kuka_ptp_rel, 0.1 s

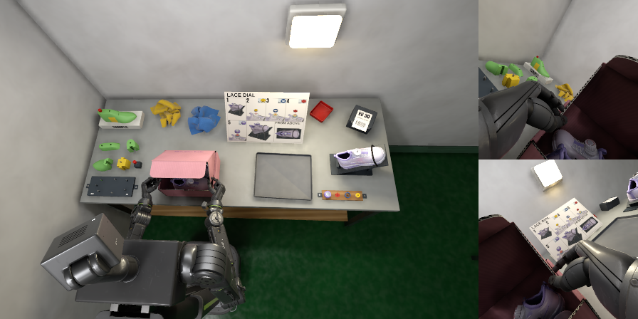R joints -24 10 -17 113 -58 -21 142, 441 -128 173, 75 60 -27, 63 -78 0, 1, tips 12 29 105, 15 48 106, 6 38 53, -9 36 47, -18 35 43. L joints -25 3 -10 113 -43 -14 123, 443 131 174, 74 -61 -27, -64 -77 0, 7, tips 12 -30 104, 17 -50 106, 3 -49 105, -10 -44 102, -23 -46 92. Torso joints 880. Base. Camera 64 -358 1389, 37 8 -93, 3 -100 -7

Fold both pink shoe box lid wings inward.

R: GRIP(0.0)
L: PTP_REL {A1 -0.01, A2 -0.01, A3 0.02, A4 0.00, A5 0.06, A6 0.02, A7 -0.06}
L: GRIP(8.2)
L: SET_thumb({thumb_x -0.5, thumb_y 2.2, thumb_z 0.6})
L: SET_index({index_x 0.2, index_y -2.1, index_z 0.5})
L: SET_middle({middle_x 0.0, middle_y -1.5, middle_z 0.1})
L: SET_ring({ring_x 0.0, ring_y -1.6, ring_z 0.0})
L: SET_little({little_x 0.1, little_y -1.6, little_z 0.0})
